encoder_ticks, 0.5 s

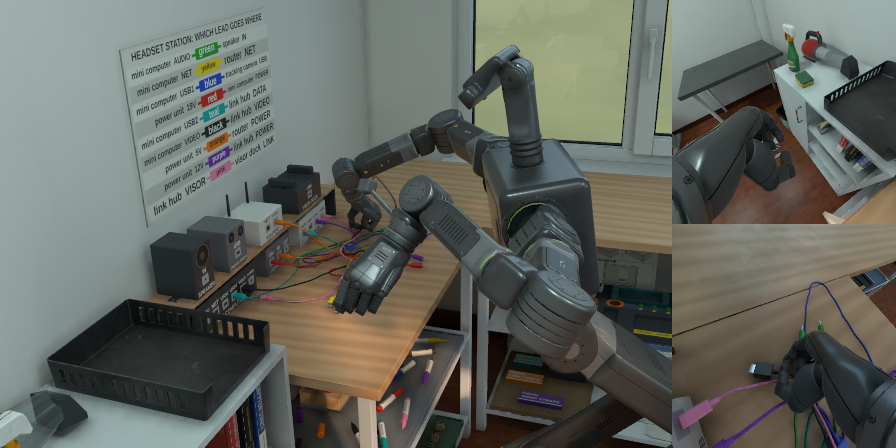R joints 104 75 -116 81 -103 88 0, 411 -615 9, 33 -21 -92, -92 -27 -27, 0, tips 18 38 107, 20 50 108, 7 45 64, -10 42 57, -22 41 52. L joints 138 81 -101 140 -108 100 -61, 400 334 268, 35 -22 -91, -53 -85 0, 7, tips 17 -31 107, 18 -62 108, 6 -43 74, -10 -40 66, -22 -39 60. Torso joints 190. Base. Camera 331 1512 907, 6 -92 -38, -100 -5 -6
3227,2901,723,2969,878,3051,2047,0,18,38,107,20,50,108,7,45,64,-10,42,57,-22,41,52,3621,2972,901,3644,817,3189,1350,7,17,-31,107,18,-62,108,6,-43,74,-10,-40,66,-22,-39,60,190,0,0,2048

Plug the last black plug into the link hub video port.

3195,2827,688,2867,855,3134,1930,0,19,53,98,22,37,98,7,44,67,-10,41,59,-21,40,54,3621,2972,901,3644,817,3189,1350,6,17,-31,107,17,-63,107,6,-44,74,-10,-40,67,-22,-39,60,190,0,0,2048
